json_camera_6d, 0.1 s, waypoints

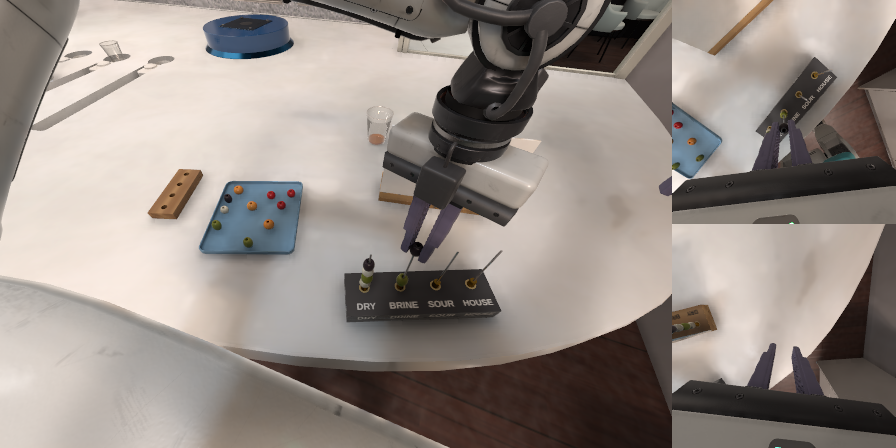R 552 -52 388, 0 63 77, 83 43 -35, 30. L 115 32 347, 1 63 77, 76 51 -42, 16. Base. Head 20 51. Camera 444, 0 -63 -77
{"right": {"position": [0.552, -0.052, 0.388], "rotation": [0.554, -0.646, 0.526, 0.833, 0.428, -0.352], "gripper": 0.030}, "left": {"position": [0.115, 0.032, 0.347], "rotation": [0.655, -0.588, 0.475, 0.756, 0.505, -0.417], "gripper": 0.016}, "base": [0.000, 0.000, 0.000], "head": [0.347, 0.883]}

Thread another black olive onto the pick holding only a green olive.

{"right": {"position": [0.551, -0.052, 0.387], "rotation": [0.559, -0.644, 0.523, 0.829, 0.432, -0.355], "gripper": 0.030}, "left": {"position": [0.114, 0.049, 0.367], "rotation": [0.655, -0.588, 0.475, 0.756, 0.505, -0.417], "gripper": 0.012}, "base": [0.000, 0.000, 0.000], "head": [0.336, 0.881]}
